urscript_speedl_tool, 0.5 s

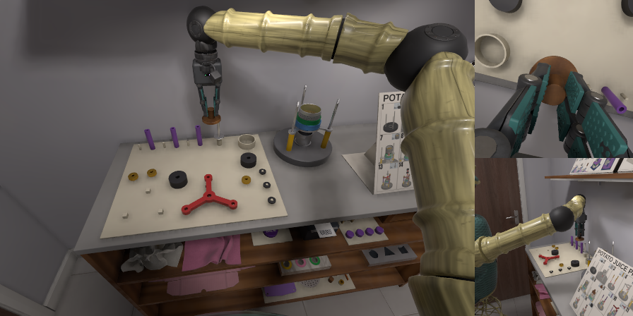R -87 343 640, -1 100 -1, -99 -1 -12, 21. Base. Head -3 41. Camera 526, 0 66 75, 100 0 0

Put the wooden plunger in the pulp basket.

speedl(in_tool([-0.034, -0.223, -0.069, 0.00, 0.00, 0.00]), a=5)
rq_move(233)
set_base([0.000, 0.000, 0.000])
set_head([0.00, 0.00])
